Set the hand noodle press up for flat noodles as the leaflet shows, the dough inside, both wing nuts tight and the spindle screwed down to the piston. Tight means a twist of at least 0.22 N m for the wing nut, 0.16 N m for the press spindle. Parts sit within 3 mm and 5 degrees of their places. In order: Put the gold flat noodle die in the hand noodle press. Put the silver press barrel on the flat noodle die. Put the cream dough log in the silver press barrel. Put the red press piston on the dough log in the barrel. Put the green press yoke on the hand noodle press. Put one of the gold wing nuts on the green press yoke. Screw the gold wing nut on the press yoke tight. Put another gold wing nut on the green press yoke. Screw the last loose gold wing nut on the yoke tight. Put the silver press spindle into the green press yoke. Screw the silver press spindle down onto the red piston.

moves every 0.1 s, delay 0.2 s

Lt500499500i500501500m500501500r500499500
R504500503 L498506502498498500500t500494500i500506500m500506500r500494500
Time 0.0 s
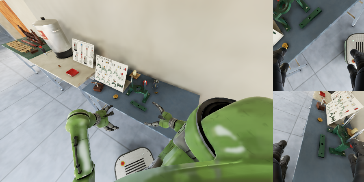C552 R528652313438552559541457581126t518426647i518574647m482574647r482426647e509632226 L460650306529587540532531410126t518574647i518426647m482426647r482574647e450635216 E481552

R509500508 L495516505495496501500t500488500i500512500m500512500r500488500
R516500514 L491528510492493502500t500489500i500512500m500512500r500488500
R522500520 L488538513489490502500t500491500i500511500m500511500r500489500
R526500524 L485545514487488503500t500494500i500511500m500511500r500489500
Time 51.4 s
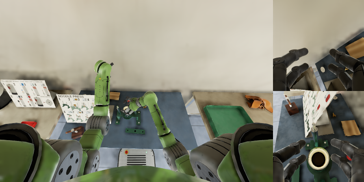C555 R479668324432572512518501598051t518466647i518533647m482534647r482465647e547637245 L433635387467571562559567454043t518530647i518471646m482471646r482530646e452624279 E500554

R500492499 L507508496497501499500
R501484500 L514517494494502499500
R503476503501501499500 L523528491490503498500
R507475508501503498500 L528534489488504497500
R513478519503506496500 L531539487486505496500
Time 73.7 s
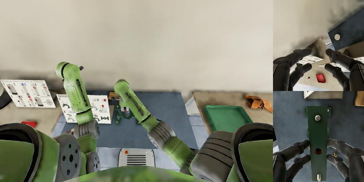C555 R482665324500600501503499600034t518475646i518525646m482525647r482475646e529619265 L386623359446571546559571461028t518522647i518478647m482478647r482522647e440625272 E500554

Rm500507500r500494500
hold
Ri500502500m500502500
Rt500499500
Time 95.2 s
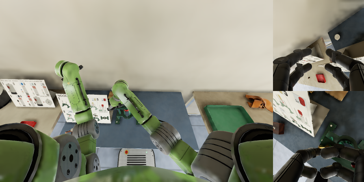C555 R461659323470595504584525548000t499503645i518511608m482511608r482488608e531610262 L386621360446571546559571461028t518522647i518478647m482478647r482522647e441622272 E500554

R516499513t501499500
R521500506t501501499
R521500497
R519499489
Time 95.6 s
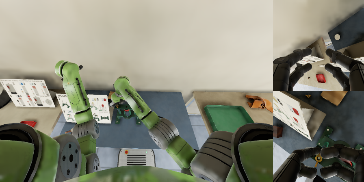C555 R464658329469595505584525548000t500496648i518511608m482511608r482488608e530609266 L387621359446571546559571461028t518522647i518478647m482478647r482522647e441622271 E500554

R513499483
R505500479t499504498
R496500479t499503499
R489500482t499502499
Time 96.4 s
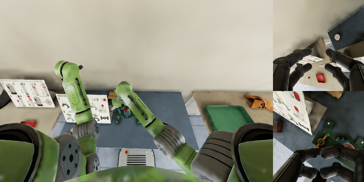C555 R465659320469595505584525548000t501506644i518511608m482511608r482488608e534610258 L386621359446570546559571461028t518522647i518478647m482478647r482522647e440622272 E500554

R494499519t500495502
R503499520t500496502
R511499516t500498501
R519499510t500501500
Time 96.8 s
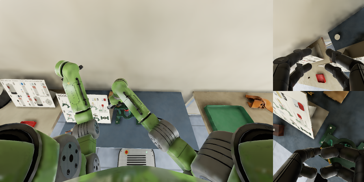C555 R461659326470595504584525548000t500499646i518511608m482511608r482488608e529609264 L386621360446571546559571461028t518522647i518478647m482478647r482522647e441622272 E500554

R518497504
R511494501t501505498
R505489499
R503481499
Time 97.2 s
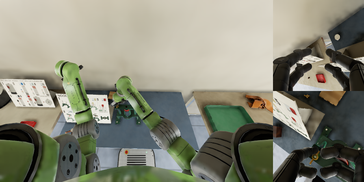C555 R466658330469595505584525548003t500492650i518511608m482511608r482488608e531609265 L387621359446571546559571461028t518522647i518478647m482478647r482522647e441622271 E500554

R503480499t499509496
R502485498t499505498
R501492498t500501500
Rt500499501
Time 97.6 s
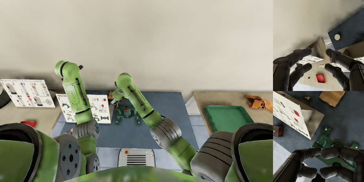C555 R467652330469595505584525548000t500500646i518511608m482511608r482488608e531606265 L386621359446571546559571461028t518522647i518478647m482478647r482522647e441622271 E500554

R500499499
hold
hold
Rt501496501i500501504m500501504r500500504
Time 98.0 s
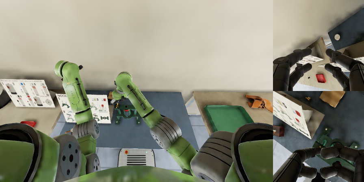C555 R466651330469595505584525548000t500500647i518511608m482511608r482488608e531605265 L386621359446571546559571461028t518522647i518478647m482478647r482522647e441622271 E500554

Rt505481506i500510521m500510521r500491521
Rt510455507i500533537m500534537r500467537
Rt514439501i500550534m500550534r500450534
Rt512451496i500552517m500552517r500448517
hold
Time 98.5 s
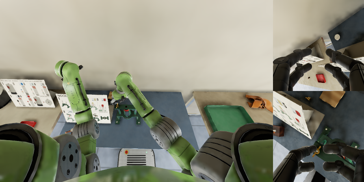C555 R466651330469595505584525548025t505480653i518521630m482521630r482479630e531605265 L386621359446571546559571461028t518522647i518478647m482478647r482522647e441622271 E500554

Rt505486495i500516498m500515498r500485498
Ri500505499m500505499r500495499
hold
R501499499502495499500t500504499i500494500m500495500r500506500
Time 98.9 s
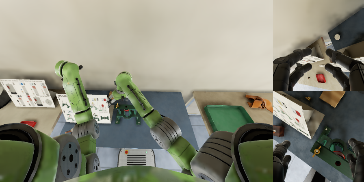C555 R466651330469595505584525548125t517431649i518572647m482572647r482428647e531605265 L386621359446571546559571461028t518522647i518478647m482478647r482522647e441622271 E500554

R501500498504486498500t500511500i500488500m500488500r500512500
R500500497507475496500t500512500i500489500m500489500r500511500
R500500496510464494500t500510499i500490499m500490499r500510499
R499499496511457493500t500506499i500490499m500489499r500511499
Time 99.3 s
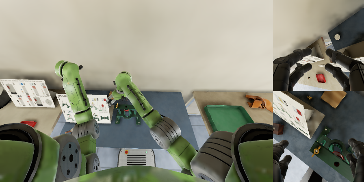C555 R466651330470595505580522555119t518432647i518567647m482567647r482433647e530605266 L386621359446571546559571461028t518522647i518478647m482478647r482522647e441622271 E500554

R499501496511453492500t500504500i500489500m500489500r500511500
R499500496510452492500t500505500i500488500m500488500r500512500
R499500495509451493500t500507500i500488500m500487500r500513500
R500500495508451493500t500508500i500488500m500488500r500512500
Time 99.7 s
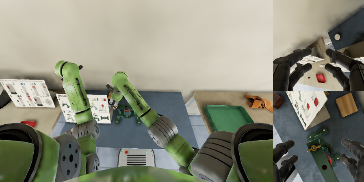C555 R466651329478597503538505592095t519443646i518554646m482553646r482447646e527606267 L386621359446571546559571461028t518522647i518478647m482478647r482522647e441622271 E500554

R500501495507451493500t500509500i500488500m500488500r500512500
R499500496506451493500t500509500i500488500m500488500r500512500
R499501496505451493500t500509500i500488500m500488500r500512500
R499500496504451494500t500509500i500488500m500488500r500512500
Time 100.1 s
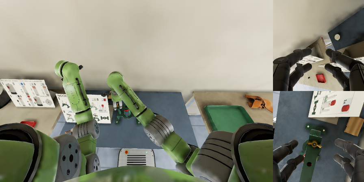C555 R466652327486599502469494595072t519452647i518540647m482539647r482461647e524607269 L386621359446571546559571461028t518522647i518478647m482478647r482522647e441622271 E500554

R499501495502451494500t500511500i500488500m500488500r500512500
R500502496501455494500t500512500i500488500m500488500r500512500
R500504496501463495500t500512500i500493500m500495500r500505500
R500507497501474497500t500512500i500495500m500495500r500505500
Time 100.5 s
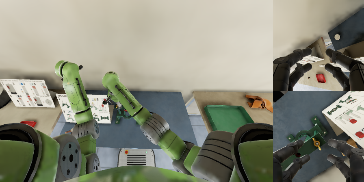C555 R465652326494600501414495552046t519464647i518526647m482525647r482475647e520608271 L386621359446571546559571461028t518522647i518478647m482478647r482522647e441622271 E500554

R501511497500485498500t500512500i500496500m500497500r500503500
R502511499500494499500t500505500i500495500m500495500r500505500
R501509499500498500500t500505500i500495500m500495500r500505500
R501507499t500505500i500495500m500495500r500505500
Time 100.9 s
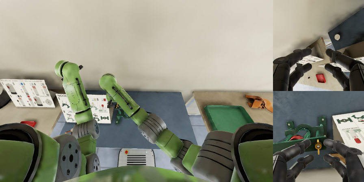C555 R465656325500600500401500514023t519479647i518518647m482518647r482482647e518610271 L386621359446571546559571461028t518522647i518478647m482478647r482522647e441622271 E500554

Ri500495500m500495500r500505500
Rt500505500i500495500m500495500r500505500
Rt500505500i500494500m500495500r500505500
Rt500505500i500494500m500494500r500505500
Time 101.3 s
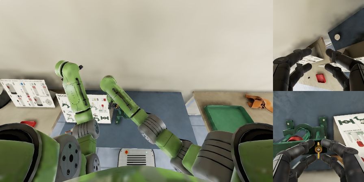C555 R465659325500600500401500512011t519485647i518512647m482512647r482488647e518612271 L386621359446571546559571461028t518522647i518478647m482478647r482522647e441622271 E500554

Rt500505500i500499500m500494500r500505500
Rt500505500m500499499r500501499
Rt500505498i500490496m500491496r500509496
Rt500514492i500475487m500476487r500524487
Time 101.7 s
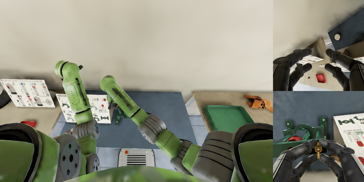C555 R465658325500600500401500512002t519491647i518509648m482508648r482491648e518611271 L386621359446571546559571461028t518522647i518478647m482478647r482522647e441622271 E500554

Rt500523486i500463476m500463476r500535477
Rt500525484i500461472m500461472r500538473
Rt500525484
Ri500462473
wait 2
R501498499500507500500
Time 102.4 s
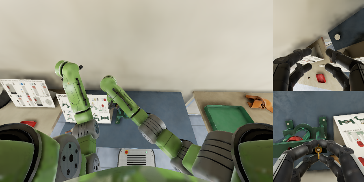C555 R465659325500600500401500512000t519493646i518507647m482506647r482493646e519612271 L386621359446571546559571461028t518522647i518478647m482478647r482522647e441622271 E500554

R501498499500514500500
R501498499500518500500
R501498499500519500500
R502498499500519500500
R502498499500518500500
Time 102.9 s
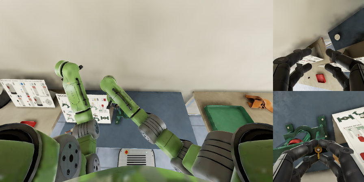C555 R465659325500600500404500527000t519493646i518506647m482507647r482493646e519611271 L386621359446571546559571461028t518522647i518478647m482478647r482522647e441622271 E500554

R502498499501518500500
R502498499501518500500
R502498499500512500500i500464475r500536475
hold
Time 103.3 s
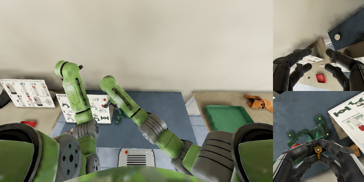C555 R465659325500600500414500551000t518492646i518505646m482507647r482494646e519609270 L387621359446571546559571461028t518522647i518478647m482478647r482522647e441622271 E500554

hold
R501498499500508500500
R501498499500514500500
R502498499500518500500
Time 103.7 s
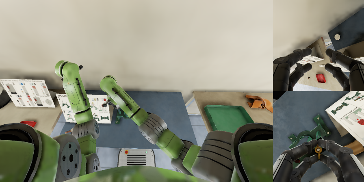C555 R465659325500600500419500559000t518492646i518505646m482508647r482494646e519609270 L387621359446571546559571461028t518522647i518478647m482478647r482522647e441622271 E500554

R502498499500518500500
R502498499501518500500
R502498499501517500500t500528483i500466476r500533477
R502498499500512500500
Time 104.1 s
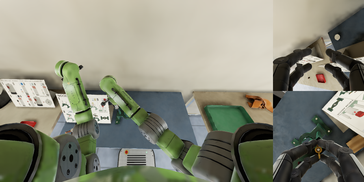C555 R465659325500600500433500575000t518491646i518504646m482509647r482495646e519607270 L387621359446571546559571461028t518522647i518478647m482478647r482522647e441622271 E500554

hold
hold
Rt501522488i500474484m500467480r500525484
Rt500508497i500491496m500488495r500509496
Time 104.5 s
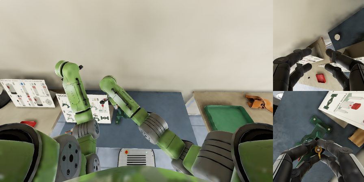C555 R465659325500600500445500584000t518490647i518504646m482509647r482496646e519606270 L387621359446571546559571461028t518522647i518478647m482478647r482522647e441622271 E500554

Rt500499500i500501500m500500501r500499500
Rt500499500m500501500r500499500
Rt500499499i500502499m500501499r500498499
R501500499t500499499i500502499m500501499r500498499
Rt500495500i500507500m500505499r500493500
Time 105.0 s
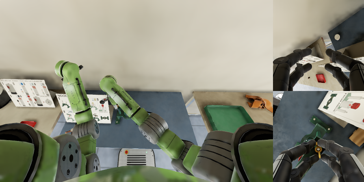C555 R465658325500600500446500584002t518488647i518506647m482512648r482494646e519606270 L387621359446571546559571461028t518522647i518478647m482478647r482522647e441622271 E500554

Rt501493500i500510501m500506499r500491501
Rt501495500m500504499r500492501
Rt501500499
Rt500502500i500502500m500499500
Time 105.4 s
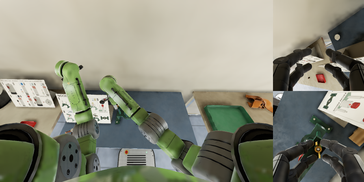C555 R465659325500600500446500584015t518482647i518513647m482517647r482487646e519606270 L386621359446571546559571461028t518522647i518478647m482478647r482522647e441622271 E500554

hold
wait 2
R502493499 Le501494498
R505486500500501500500
R512482504500504501500
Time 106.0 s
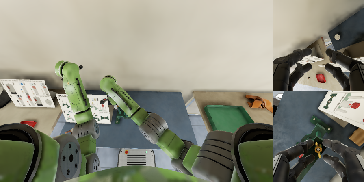C555 R465659325500600500446500584017t518483647i518516647m482516647r482484647e519606270 L386621359446571546559571461028t518522647i518478647m482478647r482522647e441622271 E500554

R522484508499507501500
R532485515498512501500
R542491520497515500500
R547494523497517500500e517498509
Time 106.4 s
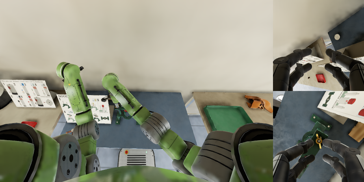C555 R469654327499600500451500587017t518483647i518516647m482516647r482484647e521604271 L386623359446571546559571461028t518522647i518478647m482478647r482522647e441623271 E500554

R549495523497518500500e517501510
R549494523497518500500e517499511
R549495522497518499500e516495512
R548495522497518499500
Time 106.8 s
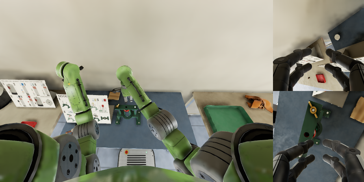C555 R487651335498600496472504596017t518483647i518516647m482516647r482484647e529602273 L386622359446571546559571461028t518522647i518478647m482478647r482522647e441622271 E500554

R548495523498518499500
R549495523498518499500
R549495523497518499500
R547495522497518499500
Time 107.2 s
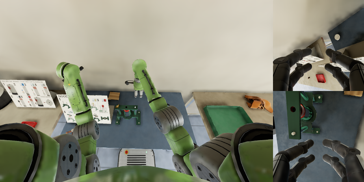C555 R507650345497600492498508600017t518483647i518516647m482516647r482484647e535600278 L386623359446571546559571461028t518522647i518478647m482478647r482522647e441623270 E500554

R544495520497516498500e514492520
R537496516498513498500e512497518
R528497512499510499500e509502514 Le499500502
R516498506500506499500
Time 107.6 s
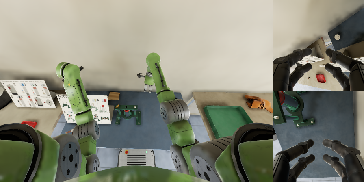C555 R526648354495599488523513596017t518483647i518516647m482516647r482484647e542596286 L386623359446570546559571461028t518522647i518478647m482478647r482522647e441623270 E500554

hold
R500499498
hold
hold
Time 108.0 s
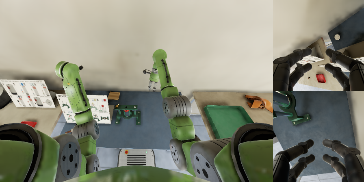C555 R534646357495599487532514594017t518483647i518516647m482516647r482484647e544595289 L386622359446570546559571461028t518522647i518478647m482478647r482522647e440622270 E500554

hold
hold
R500500499
hold
hold
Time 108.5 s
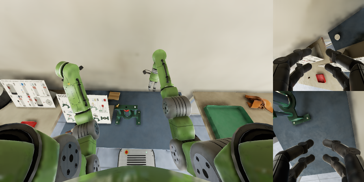C555 R533646357495599487532514594017t518483647i518516647m482516647r482484647e544595289 L386622359446571546559571461028t518522647i518478647m482478647r482522647e441622270 E500554

R500499499
hold
B501501503
B504505512
B509512526
B513519540
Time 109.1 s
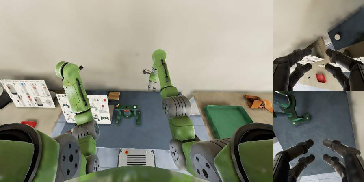C555 R533646358495599487532514594017t518483647i518516647m482516647r482484647e544595289 L386622359446570546559571461028t518522647i518478647m482478647r482522647e441622270 E500554

B517524553
B520529563
B522533571
B524535576
